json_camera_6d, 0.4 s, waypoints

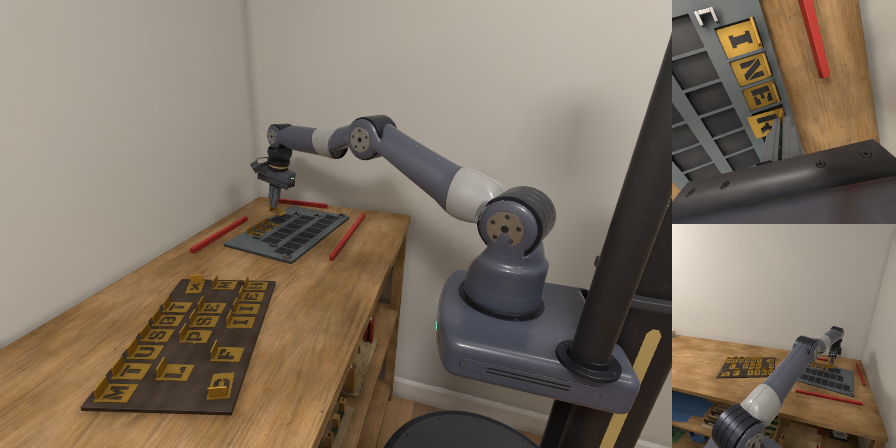R -203 -67 1191, -19 87 45, -88 -36 32, 2. Base. Camera 468, 1 -92 -39
{"arm": {"position": [-0.203, -0.067, 1.191], "rotation": [-0.443, 0.336, -0.831, -0.876, -0.360, 0.321], "gripper": 0.002}, "base": [0.000, 0.000, 0.000]}

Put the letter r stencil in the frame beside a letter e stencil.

{"arm": {"position": [-0.203, -0.063, 1.203], "rotation": [-0.448, 0.335, -0.829, -0.872, -0.368, 0.323], "gripper": 0.000}, "base": [0.000, 0.000, 0.000]}
